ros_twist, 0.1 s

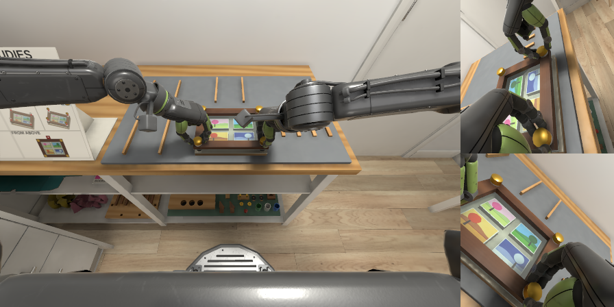R 420 -98 74, 0 -1 -100, 99 13 -1, 18, tips 16 31 124, 24 64 125, 6 65 125, -10 42 56, -22 42 51. L 423 96 73, -1 1 -100, -38 92 1, 18, tips 16 -31 123, 24 -64 125, 6 -63 125, -10 -43 56, -22 -42 51. Base. Head 0 54. Camera 95 1 457, 59 0 -81, 0 -100 0

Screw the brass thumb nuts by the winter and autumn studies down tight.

right_twist: {linear: {x: 0.001, y: 0.003, z: 0.001}, angular: {x: 0.01, y: -0.04, z: -1.49}}
right_gripper: {position: 0.003}
right_thumb: {thumb_x: 0.000, thumb_y: 0.000, thumb_z: 0.000}
right_index: {index_x: 0.000, index_y: 0.000, index_z: 0.000}
right_middle: {middle_x: 0.000, middle_y: 0.000, middle_z: 0.000}
right_ring: {ring_x: 0.000, ring_y: 0.000, ring_z: 0.000}
right_little: {little_x: 0.000, little_y: 0.000, little_z: 0.000}
left_twist: {linear: {x: 0.002, y: 0.010, z: 0.000}, angular: {x: -0.01, y: 0.02, z: -1.56}}
left_gripper: {position: 0.003}
left_thumb: {thumb_x: 0.000, thumb_y: 0.000, thumb_z: 0.000}
left_index: {index_x: 0.000, index_y: 0.000, index_z: 0.000}
left_middle: {middle_x: 0.000, middle_y: 0.000, middle_z: 0.000}
left_ring: {ring_x: 0.000, ring_y: 0.000, ring_z: 0.000}
left_little: {little_x: 0.000, little_y: 0.000, little_z: 0.000}
cmd_vel: {linear: {x: 0.000, y: 0.000}, angular: {z: 0.00}}
head: {pan: 0.00, tilt: 0.00}
